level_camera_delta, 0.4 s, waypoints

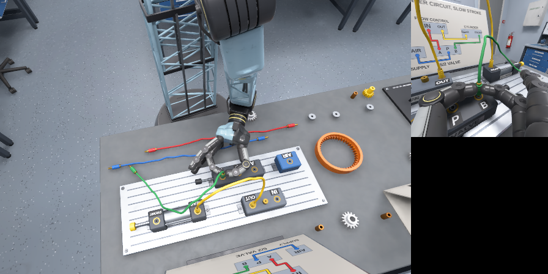R 43 704 276, -28 19 -94, -96 0 29, 3, tips 0 -15 159, 30 95 176, 0 11 161, -30 95 176. Base. Camera 781, -1 86 51, 100 2 0

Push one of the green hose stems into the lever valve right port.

R502510504501500500497t500518487i500500500m500470477r500500500
